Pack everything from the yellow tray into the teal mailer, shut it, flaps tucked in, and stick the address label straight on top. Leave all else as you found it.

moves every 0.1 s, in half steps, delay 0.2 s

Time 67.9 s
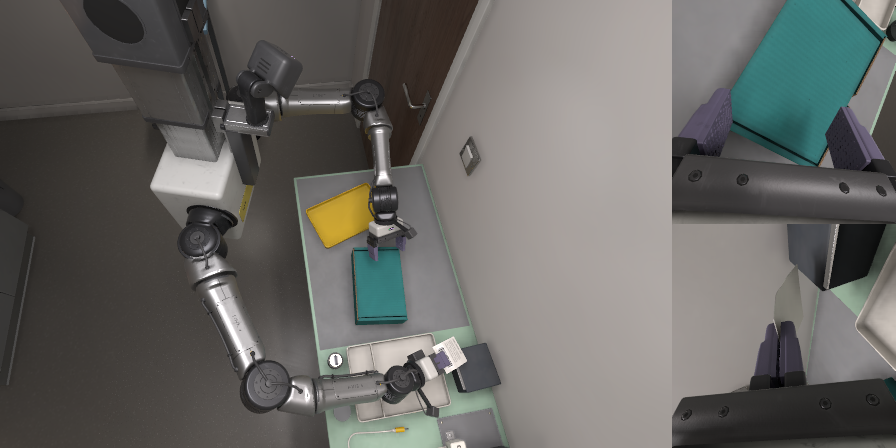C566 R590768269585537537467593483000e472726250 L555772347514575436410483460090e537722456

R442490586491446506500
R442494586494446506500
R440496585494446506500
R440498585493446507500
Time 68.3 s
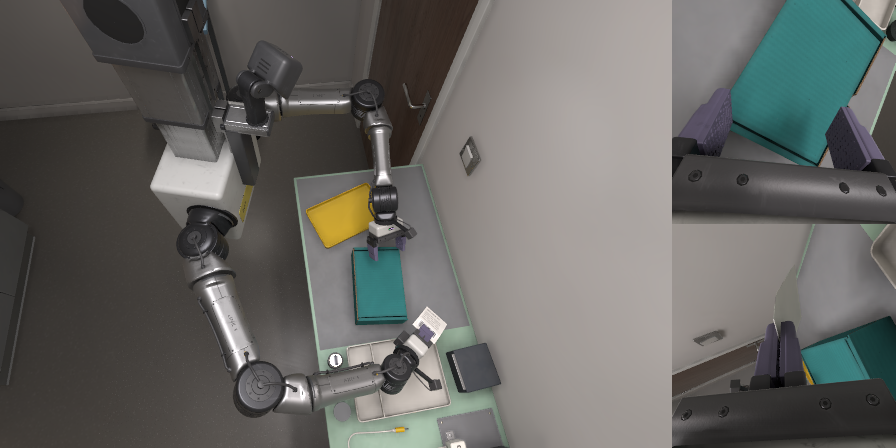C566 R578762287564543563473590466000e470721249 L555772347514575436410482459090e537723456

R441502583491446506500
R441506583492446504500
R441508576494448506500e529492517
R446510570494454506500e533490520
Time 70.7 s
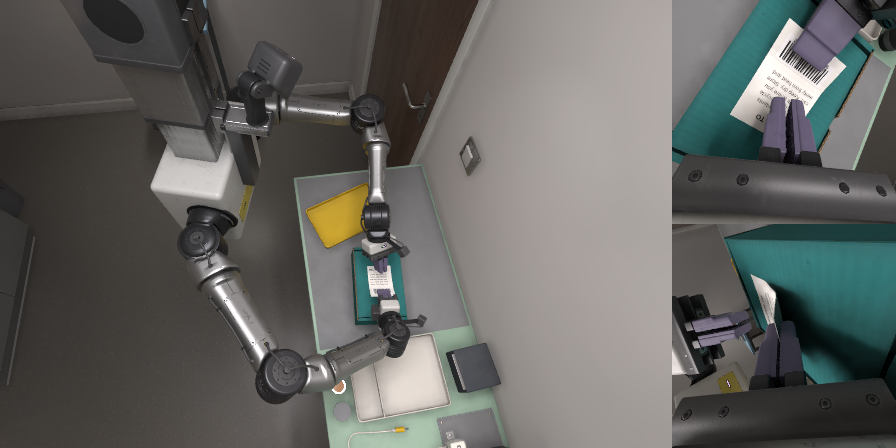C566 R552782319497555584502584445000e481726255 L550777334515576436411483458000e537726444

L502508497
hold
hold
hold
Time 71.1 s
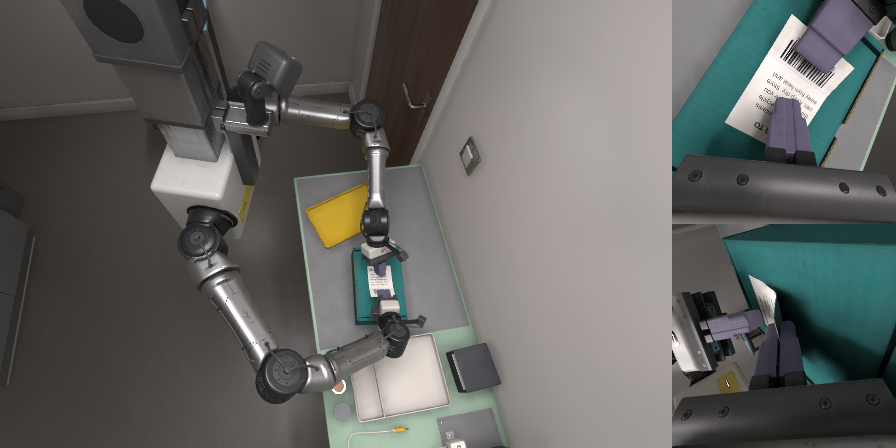C566 R552782319497555584502584445000e481727256 L550781332515576436411483458000e537729442

R500498500500500500512 L499508502e500496500
R501494503 L499516502
R501492503 L500514500
R500490500
R500488490 L501496498
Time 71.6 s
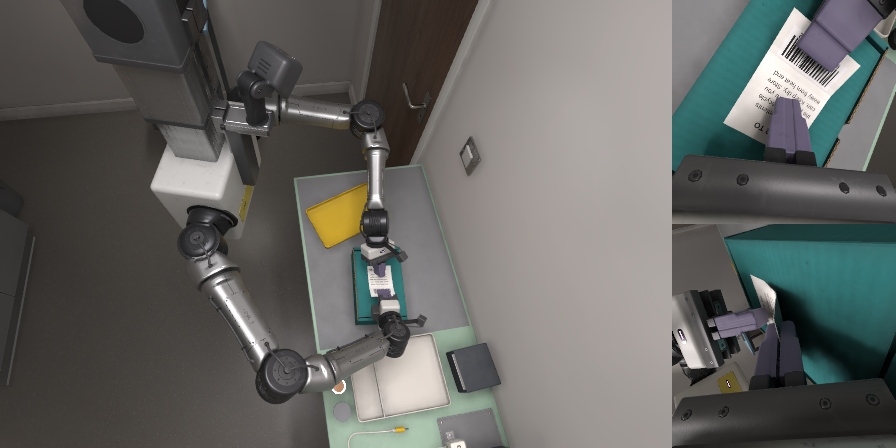C566 R552781319497555584502584445001e481726255 L550782333515575436411483458000e537729441

R500482476 L500488493
R502474458 L502488465
R502466443e487482491 L502496441
R502464436 L500510450
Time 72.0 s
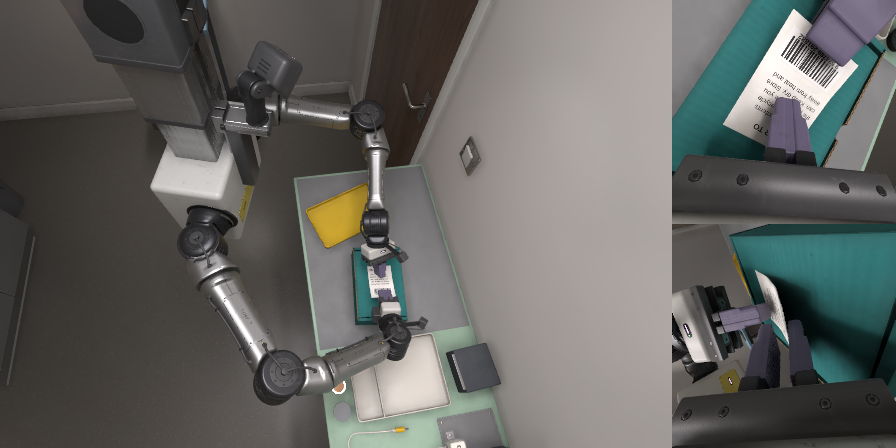C566 R552778316497555584502584445013e480725255 L550781331515576436411482458000e537728441

R502466436 L498516477
R501472445 L501504498
R500476450 L501488496
R501482460 L502486465
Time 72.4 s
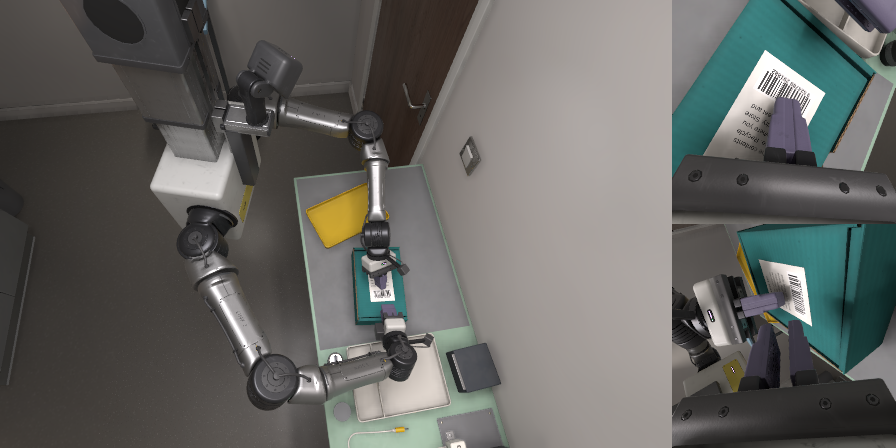C566 R553771303497555584502584445013e477722253 L550783323515576436411482458000e535730432

R502486472 L501494438
R501492484 L500508450
R500498493 L500518478
R500500500
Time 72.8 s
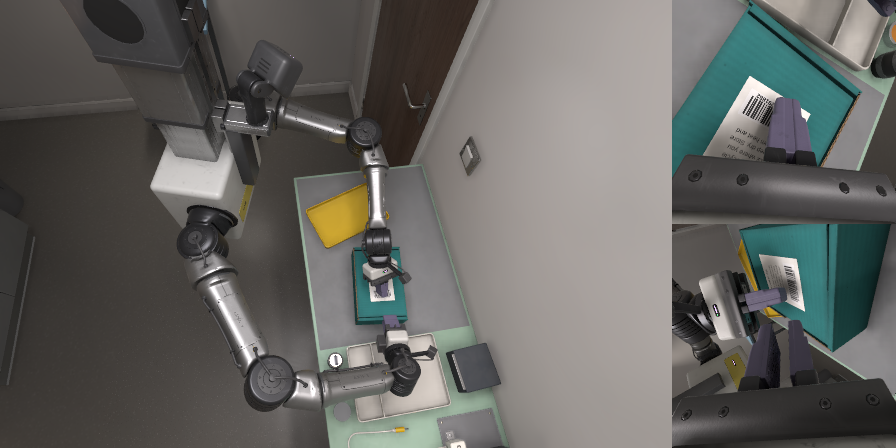C566 R553767295497555584502584445013e475721252 L551781315515576436411482459000e534730426

L499506502
hold
hold
R501498498500500500540 L499496502500500500540
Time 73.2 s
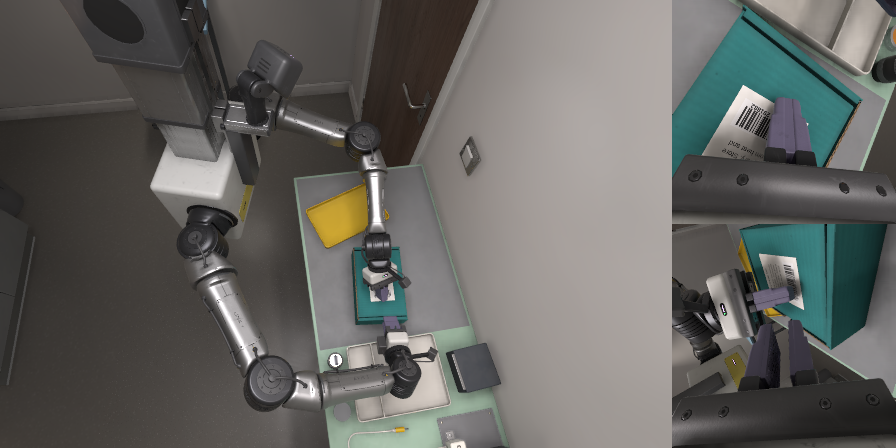C566 R553767294497555584502584445013e475721252 L551783314515575436411483458000e533732423

R501494496500500500540 L501484503500500500540
R500484490500500500540 L498460511500500500540
R500478486500500500540 L494440523500500500540
R501474481500500500540e497496498 L492424540500500500540e511444544
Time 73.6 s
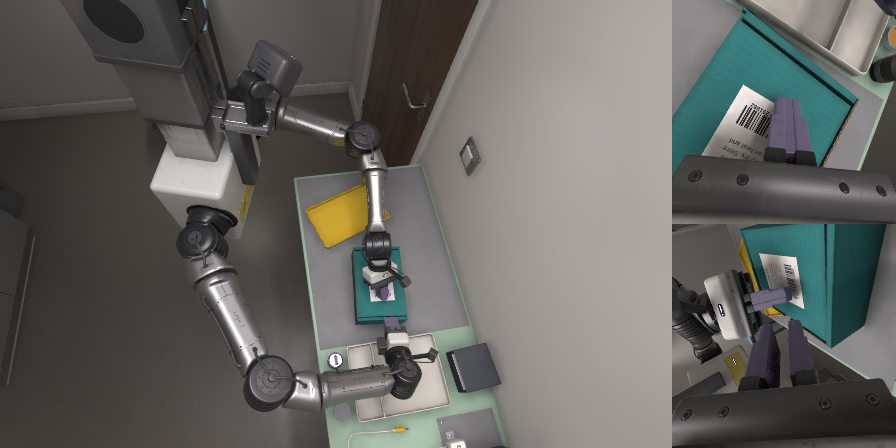C566 R553766294497555584502584445016e475721252 L551780314515575436411483458000e533731423

R501474481500500500540e496486499 L489420555500500500540
R501476484500500500540 L487418561500500500540
R502478487500500500540 L486424556500500500540
R500486490500500500538 L488444543502500501540
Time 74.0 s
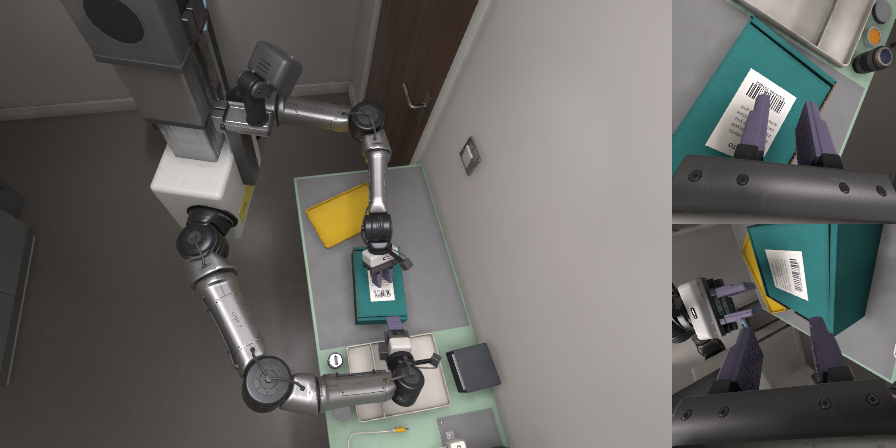C566 R553761290497555584502584445047e474719251 L549767322515575436411483458028e535720432

R499492494 L492464526502500501540
L497484512500500500539
hold
hold
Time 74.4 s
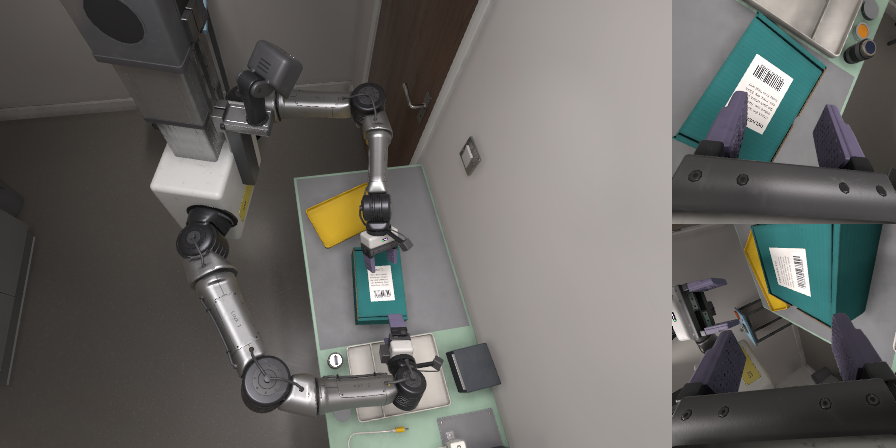C566 R553758288497555584502584445088e474718251 L547754331516576436411483458068e536712442

R500500500
hold
hold
hold
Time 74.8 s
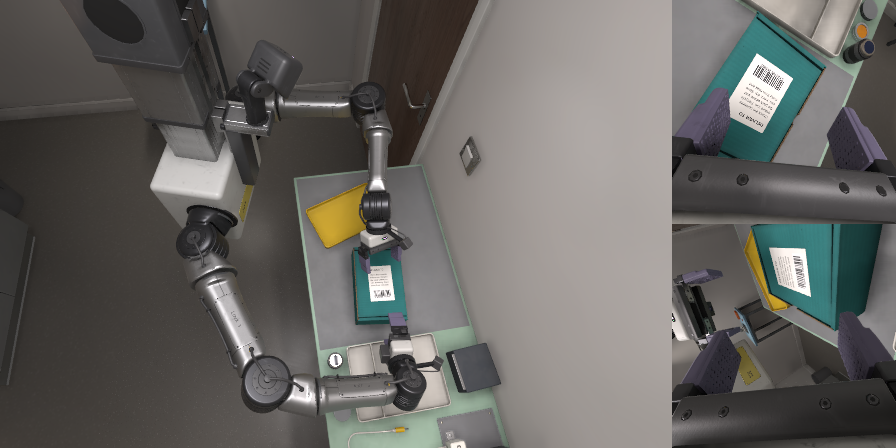C566 R553758288497555584502584445094e474718251 L547754331516575436411483458094e536712442

hold
hold
hold
hold
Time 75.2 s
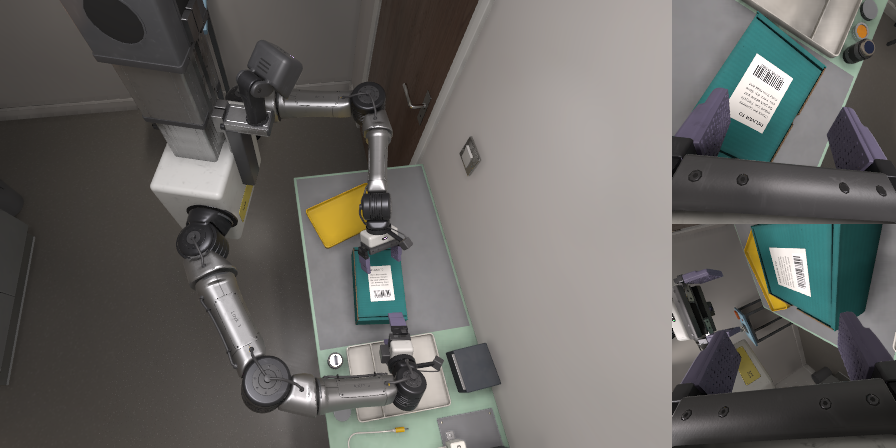C566 R553758288497555584502584445094e474718251 L547754331516575436411483458094e536712442

hold
hold
hold
hold
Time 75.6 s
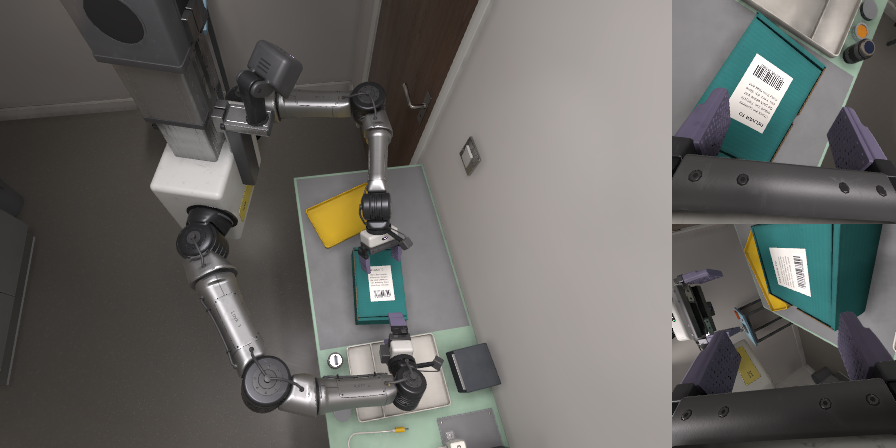C566 R553758288497555584502584445094e474718251 L547754331516575436411483458094e536712442

done
